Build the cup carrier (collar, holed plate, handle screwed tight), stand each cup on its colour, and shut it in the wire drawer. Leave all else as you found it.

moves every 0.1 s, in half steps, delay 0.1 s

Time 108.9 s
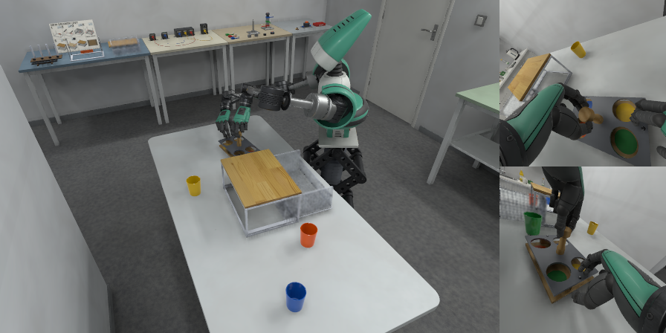C536 R471718629523590464465473410040t515519624i524574625m506575625r490541566l478539559e545683692 L485702602500600501537499593027t515476625i524434626m507435625r490460566l479461559e521631549

L497500501500536500500m500505500
Rm499495501 L496500499500564500500t500494499i499504499m500501499e516488457
L496500499500590500500t501487498i499507499m499503498r500500498l500499498
L496500500500604500500t501483496i499509498m499505497r500500497l501500497e535492419
Rm499496500 L496500500500606500500t501483496i499509498m500506498l501499497
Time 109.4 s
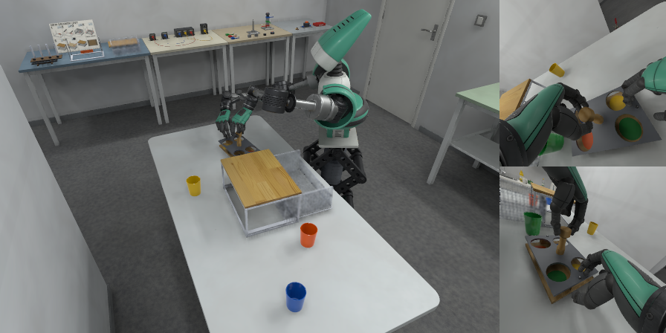C536 R471718629523590464465473410040t515519624i524574625m506574626r490541566l478539559e545684692 L484702602500600500585499553024t515475625i524435625m506437625r490460564l479461557e526629536

L496500500500606500500t501482495i498510497m500507497r500500497l501499498e547512411
L496500500502606501500t502481495i498511497r500500497l500500498
R501514503 L497500503502606501500l500500498e550526425
L497500503502604501500t501482495r500500497l500500498
L495500502502594501500
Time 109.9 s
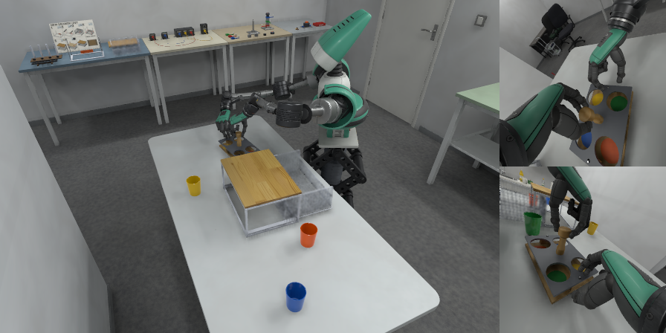C536 R471718628523590464465473410040t515519624i524574625m506574625r490541566l478539559e545683692 L484702602500600500592500460024t515474624i524434625m506437625r490460560l479460554e538634515

L495500502500584500500r500499497l500499498
L497500503500578500500e505510493
L497500503502578501500
Rm499497500 L497498503502578501500r499499498l500499499
L497498503500584500500
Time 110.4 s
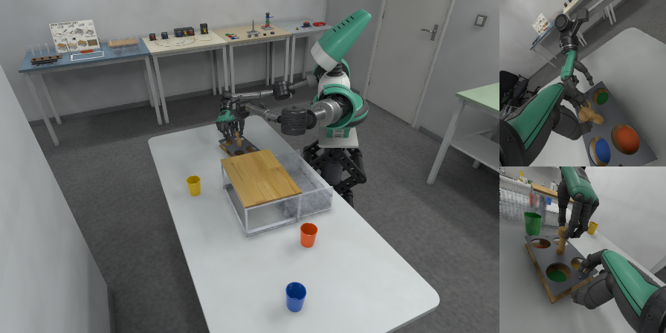C536 R471718629523590464465473410040t515519624i524574625m506574625r490541566l478539559e545684692 L483702602500600500541500409023t515474624i524435626m506437625r490459557l478459552e539639513

L497500503500592500500
L498500506500598500500
L499498504500602500500m500506498r500499499
L500498504500606500500e446514574
L500500504498608499500
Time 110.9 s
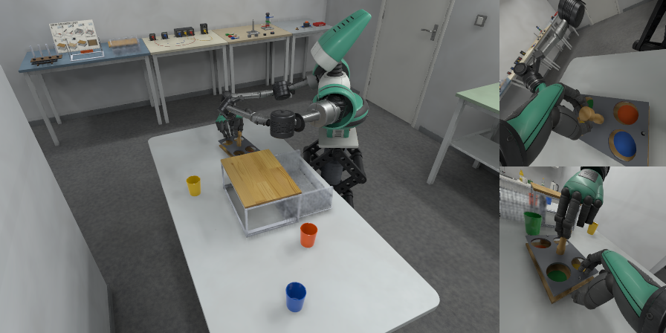C536 R471718628523590464465473410040t515519624i524574625m506574625r490541566l478539559e545684692 L483702603500600501455501411023t516474624i524434626m506437625r490458556l478458551e528646525

L500500504498608499500e451502595
L501500503498608499500
L501500503497608501500e467500594
L502500501497608501500
L502498501497588501500e483494566
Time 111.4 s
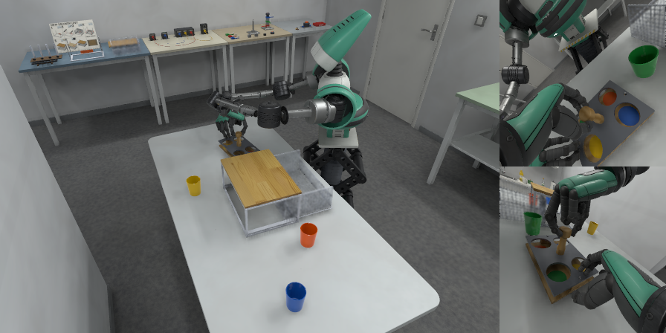C536 R471718629523590464465473410040t515519624i524574625m506574625r490541566l478539559e545683692 L484702603500600502401500487023t516474624i524434626m506437625r490457556l478458551e518647548

Rm500498500 L499498502496548500500
hold
Rm500497501 Lt499482495i498512496r500499500
hold
Lt499490498i499507498m500503499
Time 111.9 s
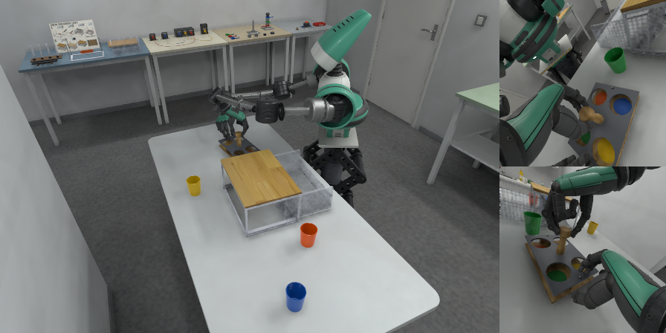C536 R471718629523590464465473410040t515519624i524574625m507574625r490541566l478539559e545683692 L484702603500600500400500508023t515474624i524434625m506437625r490457556l478458551e517646553

L497498501500498500500t501499500i500501500m500501500r500501500
Rm499498501 L497500501500476500500t501501500i500499500m500499500
L496500500500438500500t501502500i500499500m500499500e509500459
L496500499500408500500t500502500i500499500m500498500
L497500497500394500500t500503500i500498500m500497500e527498412
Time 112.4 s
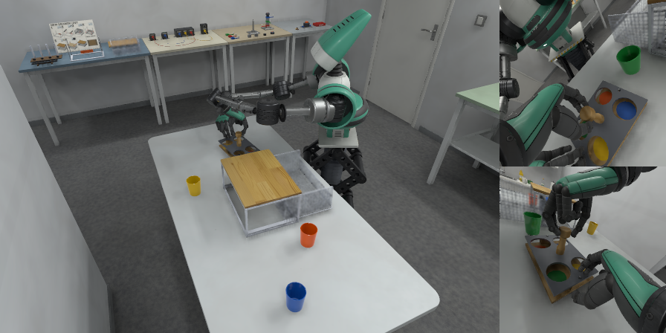C536 R471718629523590464465473410040t515519624i524574625m506575625r490541566l478539559e545683692 L484702604500600500405500469028t516476624i524432626m506435625r490458556l478458551e519646545

L497500497501392498500t500506500i499493500m500491500r500501502l500501502
L496500499501392498500t500504500r500502506l500501503e544494407
L496502499503392499500i500496500m500494500l501503504
L497500497502392501500l501501505
L500502496500396500500t499500500r500500502e555480427
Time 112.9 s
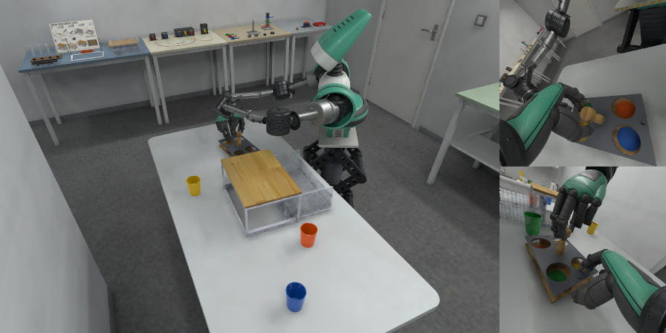C536 R471718629523590464465473410040t515519624i524574625m506574625r490541566l478539559e545683692 L483702603500600499483499402040t516481624i524425626m506426625r490460562l479461556e530645522

L500500496500400500500r500500502l500500503
L499500497502404501500r500500502
L501500498502412501500r500500502l500500502
L501500498503418499500r500500502e522468487
L501500498501420498500r500500502e510480495
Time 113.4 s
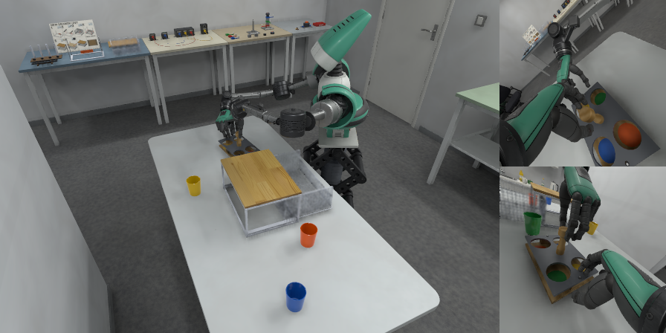C536 R471718629523590464465473410040t515519624i524574625m506574625r490541566l478539559e545683692 L483702602500600500554500416040t515481624i524425626m506426625r490460565l478461559e540638512

L500502500500418500500e497506501
L498502499500416500500
Rm499498500 L499500497500408500500
L499500497498398499500
L500502500498394499500e448476570
